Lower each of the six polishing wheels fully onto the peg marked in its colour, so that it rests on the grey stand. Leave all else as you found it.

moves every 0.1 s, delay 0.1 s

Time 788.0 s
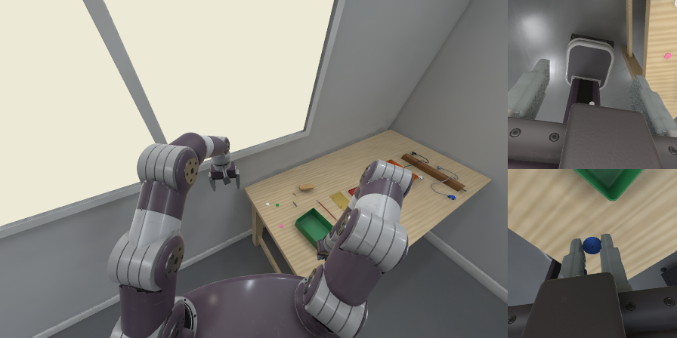C545 R579704315500600500599501488021e581578316 L468648369500600501599500513094e458558309

R556499508e524504480 Le500499500
R556499507e523508482
R557499504e524509484
R558499502e524512485 Le500501500
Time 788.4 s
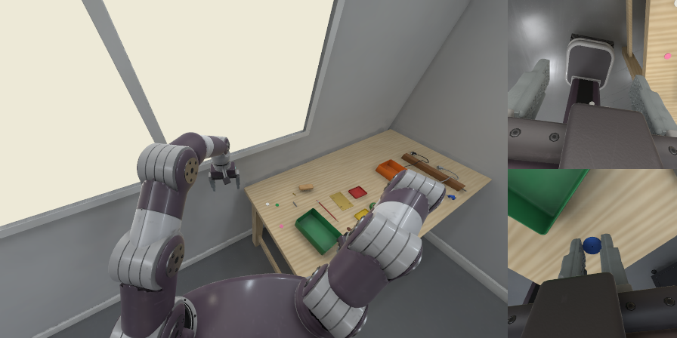C545 R603704318499600500599501488021e591579308 L468648369500600501599500513094e458558308

R558500501
R558502500500500499500
R554507499
R542516499
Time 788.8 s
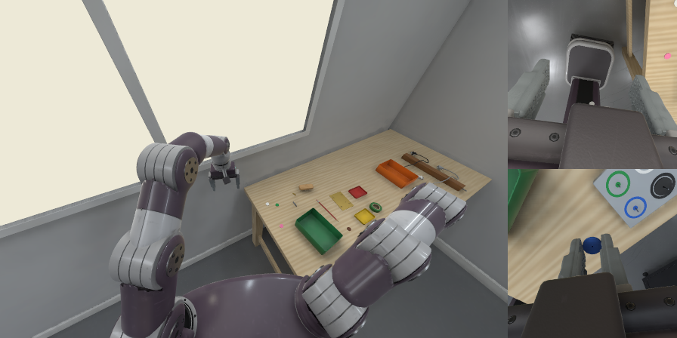C545 R627704319499600500599501488021e601585302 L468647369500600501599500513094e457558308

R528524499
R514523499
R504517499
R500508499
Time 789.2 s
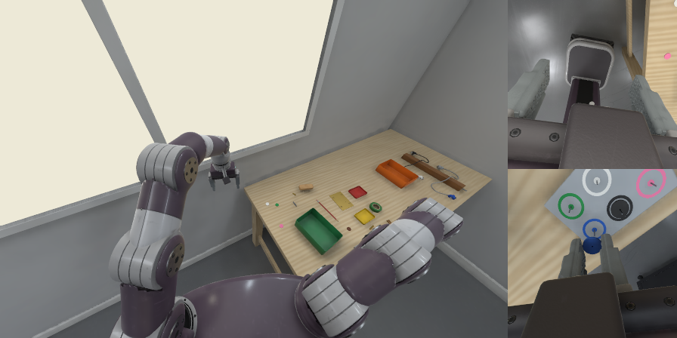C545 R640713319499600500599501488021e607597301 L468647369500600501599500513094e457558308

R499502499
hold
hold
R500501498
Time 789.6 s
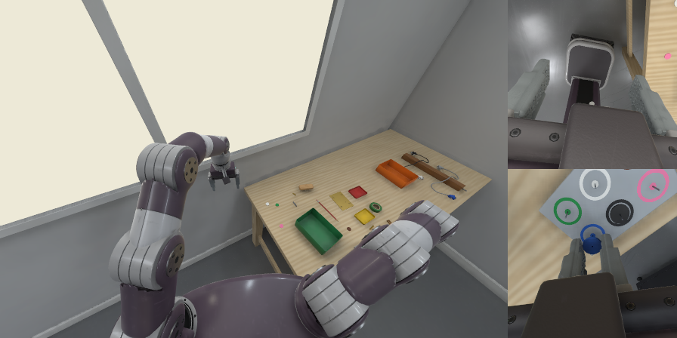C545 R640715319500600500599500488021e608599301 L468647369500600501599500513094e457558308

R500502498
R499503498
R499502499
R499501499
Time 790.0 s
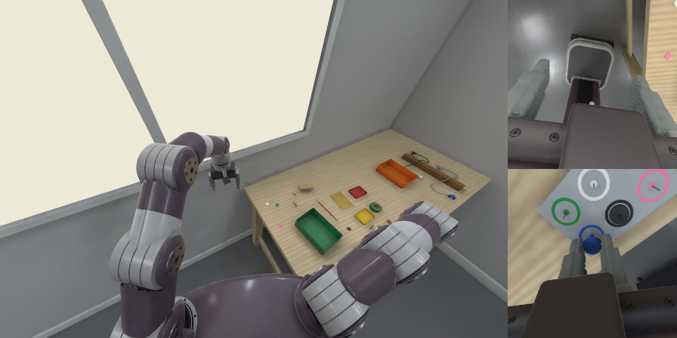C545 R640716319500600500599500488021e608600301 L468647369500600501599500513094e457558308

hold
hold
R498500500
hold
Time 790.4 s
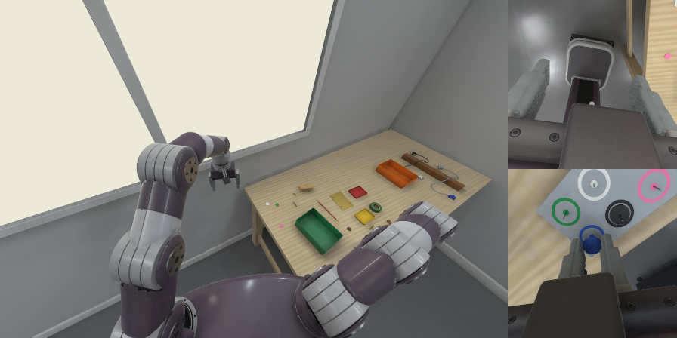C545 R641716319500600500599500488021e608600301 L468647369500600501599500513094e458558309

R498500500
hold
hold
hold
hold
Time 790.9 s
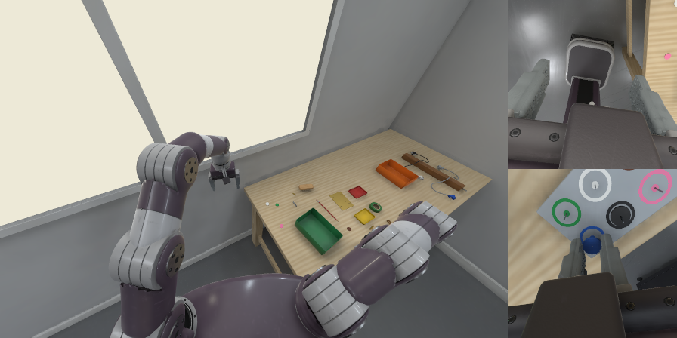C545 R640717319500600500599500488021e608601301 L468647369500600501599500513094e457558308

R499501499
R499504499
R499506499
R500507499
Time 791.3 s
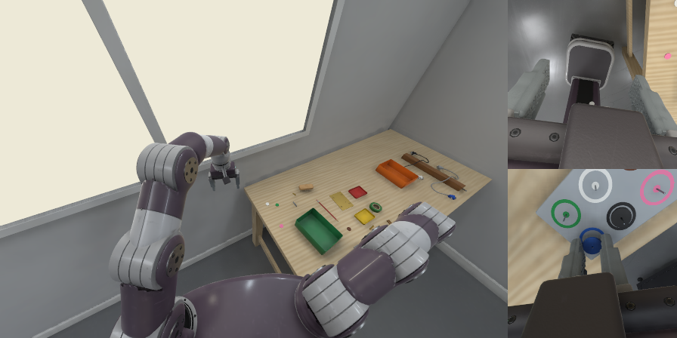C545 R640718319500600500599500488021e608601301 L468647369500600501599500513094e457558308

R499505499
R499503499
hold
hold
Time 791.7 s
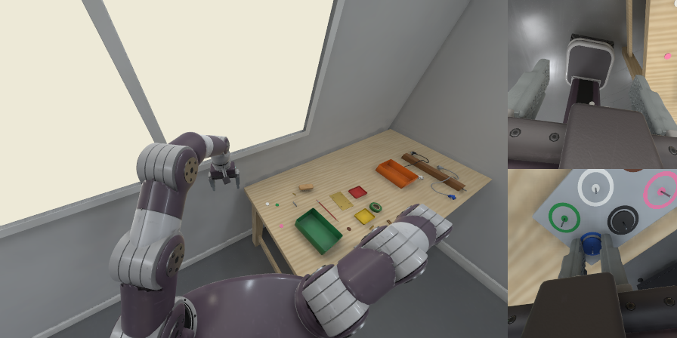C545 R640721319500600500599500488021e608604301 L468647369500600501599500513094e457558308

hold
R499499499500500500510
R499499499500500500507
hold
hold
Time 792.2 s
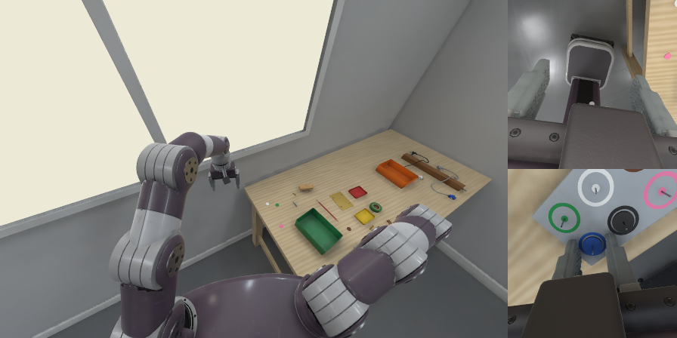C545 R640721319500600500599500488028e608604301 L468647369500600501599500513094e457558308

hold
hold
R500489499
R498478500
R491466503501499499500
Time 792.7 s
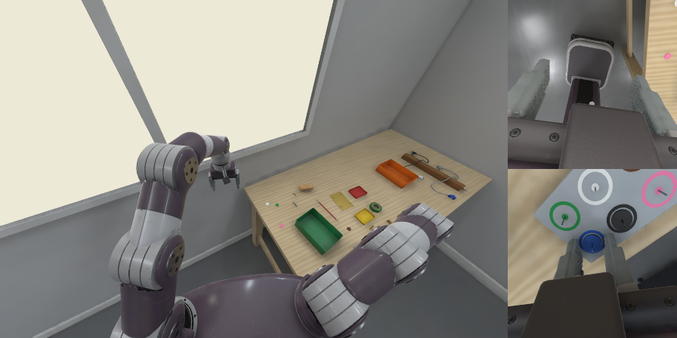C545 R640718319500600500599500488028e608603301 L468647369500600501599500513094e457558308

R482461507501498499500
R468467512501498499500
R456479517501498499500
R451490520501498499500
